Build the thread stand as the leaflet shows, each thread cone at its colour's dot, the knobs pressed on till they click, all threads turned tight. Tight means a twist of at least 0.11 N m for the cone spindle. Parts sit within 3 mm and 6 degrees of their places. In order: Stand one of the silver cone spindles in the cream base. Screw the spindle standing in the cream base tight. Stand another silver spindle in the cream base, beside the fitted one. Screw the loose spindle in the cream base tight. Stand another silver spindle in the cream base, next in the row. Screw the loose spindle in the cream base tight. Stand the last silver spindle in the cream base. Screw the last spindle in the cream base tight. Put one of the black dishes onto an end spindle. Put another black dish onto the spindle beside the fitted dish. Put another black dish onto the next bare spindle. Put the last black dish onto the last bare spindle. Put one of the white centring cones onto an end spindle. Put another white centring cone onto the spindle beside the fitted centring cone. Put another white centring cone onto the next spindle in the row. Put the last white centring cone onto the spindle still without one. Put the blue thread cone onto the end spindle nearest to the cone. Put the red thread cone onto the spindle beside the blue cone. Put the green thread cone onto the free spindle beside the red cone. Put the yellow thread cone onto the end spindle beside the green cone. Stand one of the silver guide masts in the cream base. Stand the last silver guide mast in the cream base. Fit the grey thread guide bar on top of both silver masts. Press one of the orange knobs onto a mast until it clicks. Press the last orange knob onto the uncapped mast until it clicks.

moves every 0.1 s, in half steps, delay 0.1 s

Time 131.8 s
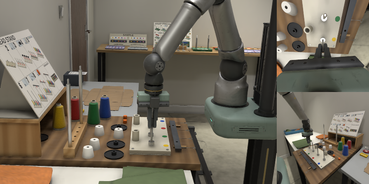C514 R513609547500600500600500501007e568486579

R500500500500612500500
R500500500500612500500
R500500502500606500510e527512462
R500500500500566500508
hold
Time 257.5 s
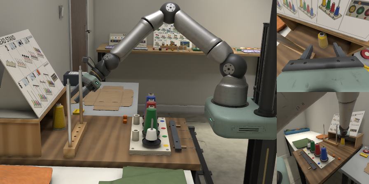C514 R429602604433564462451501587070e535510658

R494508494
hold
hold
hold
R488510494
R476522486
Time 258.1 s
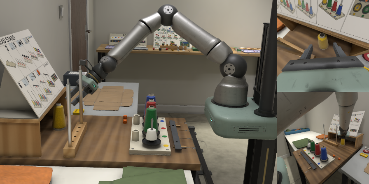C514 R427604602433564462451501587070e532513656

R470530482
R468530482
R468532482
R470530482
R472524486
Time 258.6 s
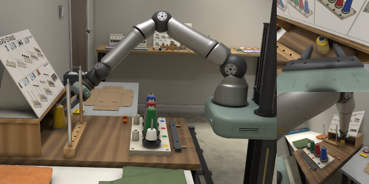C514 R419612598433564462451501587070e525521651

R478520490
R488512494
hold
hold
R500498500500500500471
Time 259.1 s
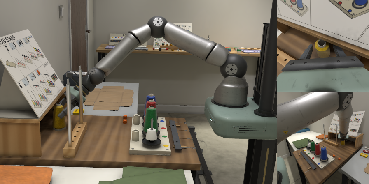C514 R414616595433564462451501587070e521526648

hold
R500500500
hold
hold
R500500500500500500494
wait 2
R514490512
R528482526
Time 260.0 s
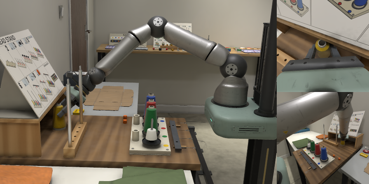C514 R414616595433564462451500587046e521526647

R537482539
R545486539
R550462529
R556436513
R564428495
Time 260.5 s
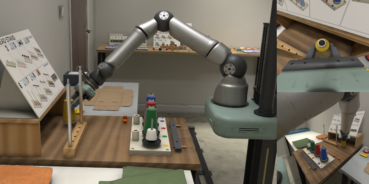C514 R425609604433564462451501587046e530518658

R572430485
R580434475500494500500
R585440465500484500500
R589450455500468500500
R591456447500450498500
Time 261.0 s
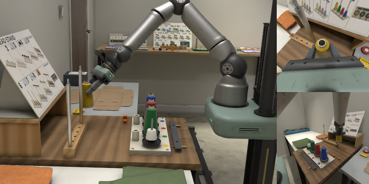C514 R446591599435564459447500585046e547499659

R595460443498434498500e537500541
R597464439498426500500
R599466435498420500500
R601472433498414500500
R601476433498410500500
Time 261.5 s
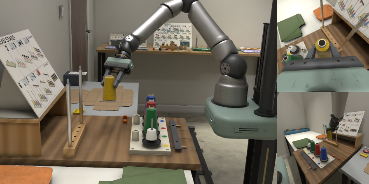C514 R473580583471564429408500538046e556498668

R601480435500408500500
R599484435500410498500
R597488433500412498500
R591494431500416500500
R583500429500424500500
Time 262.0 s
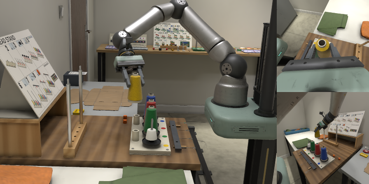C514 R500575566534564431410501456046e543506664

R567514427500434498500
R547526429500446498500
R519532450498464500500
R496532476498480500500
R490520494
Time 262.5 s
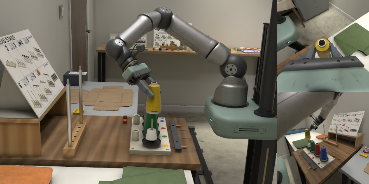C514 R516580547566564461448501414046e525517643

hold
hold
hold
hold
R500510500
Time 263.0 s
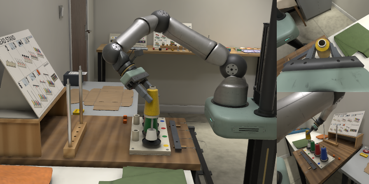C514 R515582547567564463451500413046e523519641

R500524500
R500530498
R500534498
R502548500
R500562500
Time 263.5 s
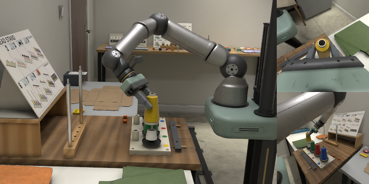C514 R515590546567564462451500413046e521522641

R500568500
R500566500
R500550502
R500532500
R500514500
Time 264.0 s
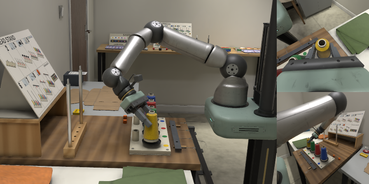C514 R515606547567564462451500413046e517531640

hold
hold
R500500500500500500516
hold
hold
hold
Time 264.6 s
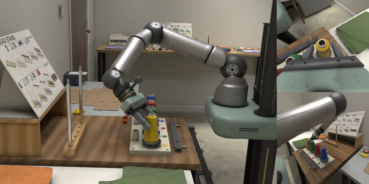C514 R515607546567564462451500413062e516532640

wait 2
R486486508
R468468518502500502500
R456450525504504504500
R446438529504510508496
R438436533508518514500
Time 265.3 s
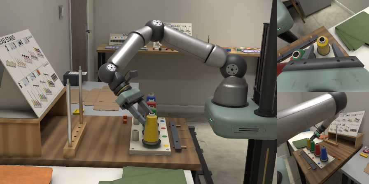C514 R509601550566565462450501413062e518529641

R431438535514526518493
R427440537518532520500
R425442539520534520493
R423444541522536522500
R423444541526538522494
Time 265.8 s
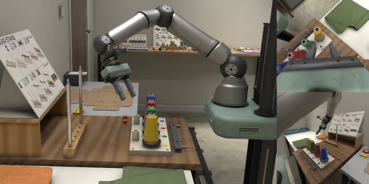C514 R489583560543580458429501429045e528512644

R421446543528540520500
R421446545530540518495
R421448549532540516500
R421448547532538514500
R421450549530536510500
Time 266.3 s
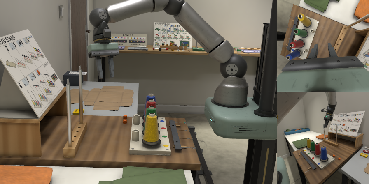C514 R467568573513595472408501461034e536499635

R421454551528534506500
R421460551526530504500
R425470547524524504500
R445492535516516502500
R466512521510510500500
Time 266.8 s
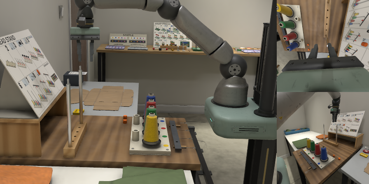C514 R446555586501600495400500491034e529505622

R484514510
R496506502
R500502500
hold
hold
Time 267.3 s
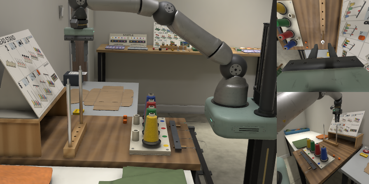C514 R441557589501600500400501495034e526509619

hold
R500516500
R500534500
R500542500
R500544500
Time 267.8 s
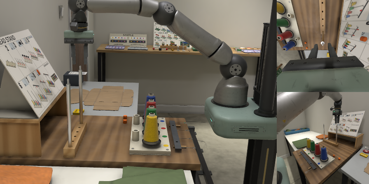C514 R441561589501600500400501495034e526509620

R500546500
R500546502
R500538500
R500530500
R500518500
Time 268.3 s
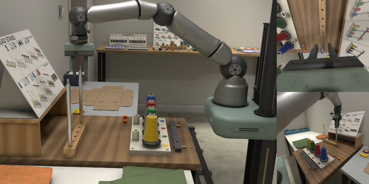C514 R441573589501600500400501495034e525510622

hold
hold
R500498500500500500473
hold
hold
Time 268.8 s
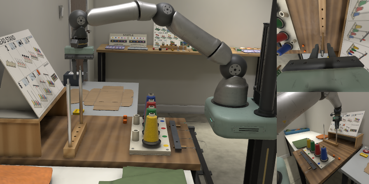C514 R441575589501600500400501495014e525511623

hold
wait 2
R500482498
R502462500
R506450500
R516448504
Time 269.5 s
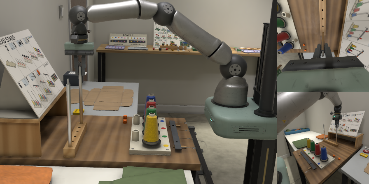C514 R441571589501600500400501495013e525510622

R546454511500502500500e540450527
R576460519e565426543
R594466523e581420541
R598474521
R598480523500502498500
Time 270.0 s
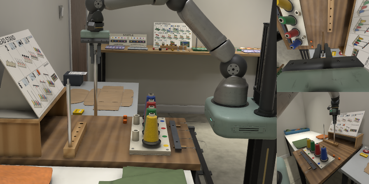C514 R459559593500600500400500496013e539495629

R598482523
R600484523500502500500
R600486523
R598492523
R590500521
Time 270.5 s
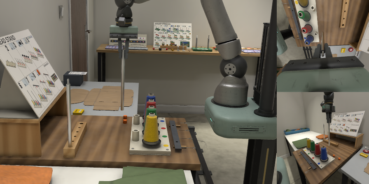C514 R487555600500600500400500498013e567477631

R564512515500502498500
R534520509
R512514504
R504504502
hold
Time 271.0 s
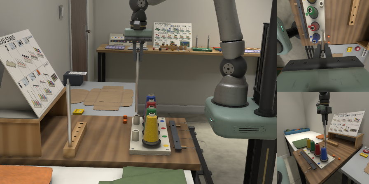C514 R499558603501600500400501499013e582472625

hold
hold
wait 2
R500508500
R500516498
R500512500
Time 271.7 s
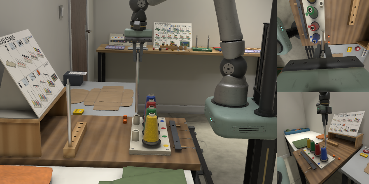C514 R499558603500600500400500499013e582472626

R500504500
hold
hold
R500502500
R500504500
R500508500
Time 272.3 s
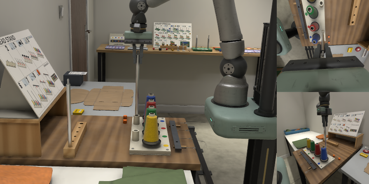C514 R499561603501600500400501499013e581472626

R500508500
R500508500
R500508500
R500506500
hold
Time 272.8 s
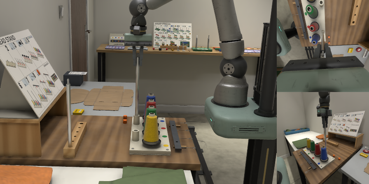C514 R499563603501600500400501499013e580473626

hold
hold
R500516500
R500532500
R500536500
